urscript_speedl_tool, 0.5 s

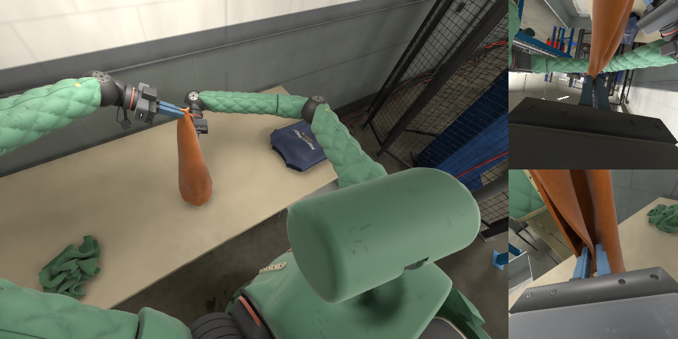R -180 731 587, 4 37 -93, -100 0 -4, 12. L -185 511 549, 86 47 18, -21 1 98, 4. Base. Camera 1828, 7 82 57, 100 -9 0

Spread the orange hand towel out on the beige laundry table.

speedl(in_tool([0.000, 0.000, 0.000, 0.00, 0.00, 0.00]), a=5) # right
rq_move(227) # right
speedl(in_tool([0.000, 0.000, 0.000, 0.00, 0.00, 0.00]), a=5) # left
rq_move(255) # left
set_base([0.000, 0.000, 0.000])
